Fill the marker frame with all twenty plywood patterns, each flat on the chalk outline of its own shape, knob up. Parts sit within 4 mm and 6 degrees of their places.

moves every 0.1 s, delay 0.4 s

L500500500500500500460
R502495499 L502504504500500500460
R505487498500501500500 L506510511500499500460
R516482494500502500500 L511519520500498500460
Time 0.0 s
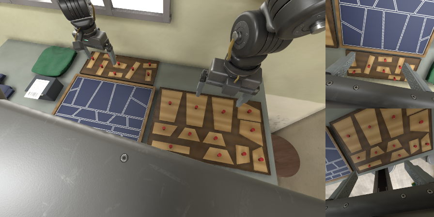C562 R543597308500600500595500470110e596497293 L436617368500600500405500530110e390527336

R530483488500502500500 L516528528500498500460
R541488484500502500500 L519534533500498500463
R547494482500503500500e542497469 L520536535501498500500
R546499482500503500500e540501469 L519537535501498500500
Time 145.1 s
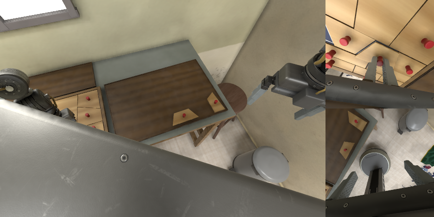C562 R575589295500600500593500463110e626494268 L404659299512598483584500555015e351553291

hold
hold
hold
hold
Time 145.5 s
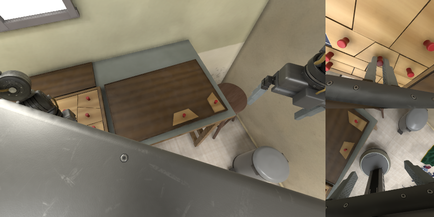C562 R575589295500600500593500463110e626494268 L404660299512598483584500555015e352554292

L501490500
L504480500
L520477503499497499500
L537481507498495499507
L549488510497494499500e521508548
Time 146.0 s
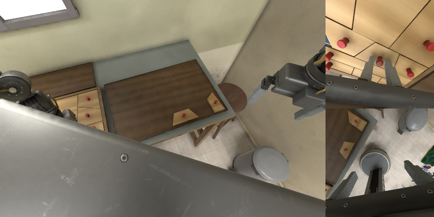C562 R575589295500600500593500463110e626494268 L404659299512598483584500555026e352554291

L553495511497494499500
L554499512498493499500
L554500510498493498500
L555500509498493498500
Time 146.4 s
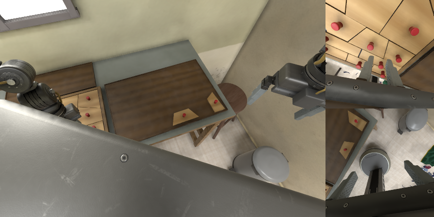C562 R575589295500600500593500463110e626494268 L417651302514597481580500560033e356555301

L554499509498494498500
L554500510498494498500
L554500511498493498500e547506537
L554500511498493498500
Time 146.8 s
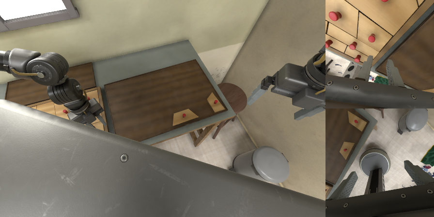C562 R575589295500600500593500463110e626494268 L440651306518596480574500567033e371560323

L554499511499494497500
L554499510499494497500
L554500510499493498500
L553500510498493498500
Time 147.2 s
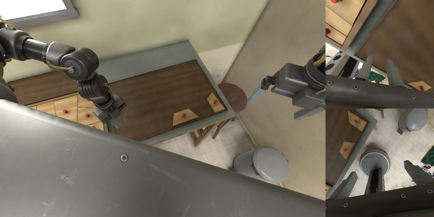C562 R575589295500600500593500463110e626494268 L462651310522595479567501574033e391563338

L554500511498493498500e546504514
L553500511499494497500e545502511
L553499510500494497500
L553499510499493497500
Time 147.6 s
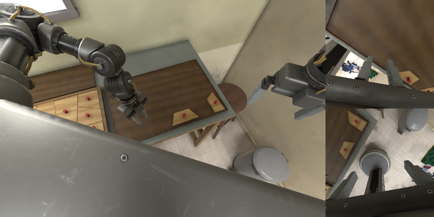C562 R575589295500600500593500463110e626494268 L485651315527594479560501580033e411566347

L553500510499493498500
L551503510499494498500
L546506509499495498500
L532510506500496498500
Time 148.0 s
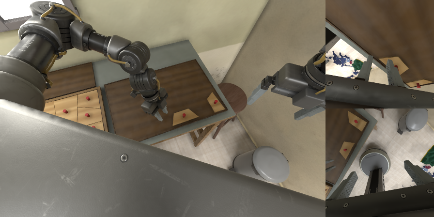C562 R575589295500600500593500463110e626494268 L508651319532593480552500585033e430568351

L518512504500497498500
L506509502500498499500
hold
hold
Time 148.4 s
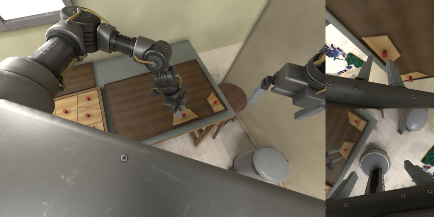C562 R575589295500600500593501463110e625494268 L526654322535592481545501589033e445572351

hold
L500507500
L500515500500500500494e501507498
L499517500
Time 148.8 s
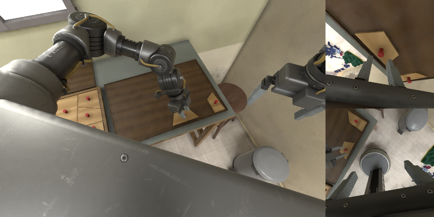C562 R575589295500600500593500463110e626494268 L528656323536591482544500590033e446574350

L500513500501500500480
L500508500
L500502500
hold
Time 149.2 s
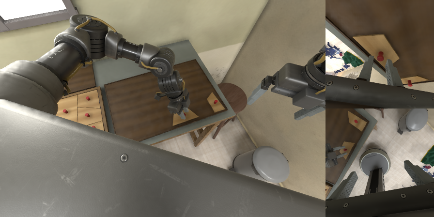C562 R575589295500600500593501463110e626494268 L528661323536591482544500590027e446576349

L500502500500500500494
hold
hold
L500491500
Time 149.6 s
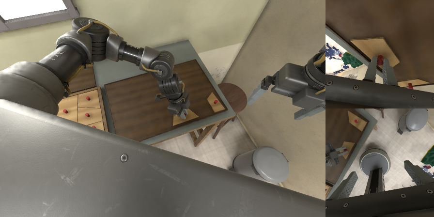C562 R575589295500600500593501463110e626494268 L528662323536591483544500590015e447577349

L497479500
L486469501
L471468499
L456476499
L447489498e447487499
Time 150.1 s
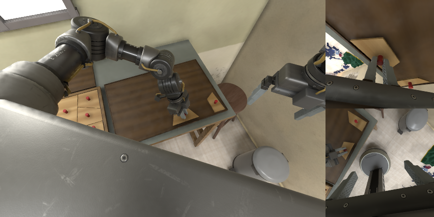C562 R575589295500600500593500463110e626494268 L528659323537591483544499590015e446576349

L443497497
L444499497
L444500495
L444500494
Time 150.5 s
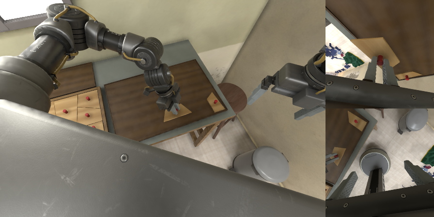C562 R575589295499600500593501463110e626494268 L511649323537591483544499590015e429567351

L444500493
L443500493e444492472
L445500492e447490469
L445500491e447489464
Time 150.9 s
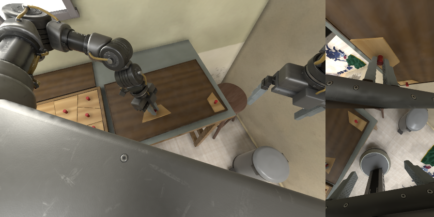C562 R575589295499600500593501463110e626494268 L491648321537591483544499590015e411566347

L445500490
L444500489
L445500488500501500500
L445500487
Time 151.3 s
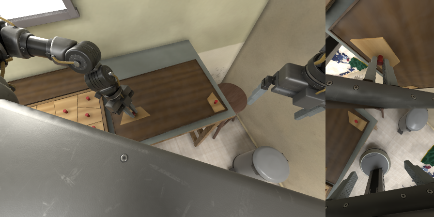C562 R575589295499600500593501463110e626494268 L467648318537591483544499590015e387563335

L445500487
L445500486
L446500484
L447500484
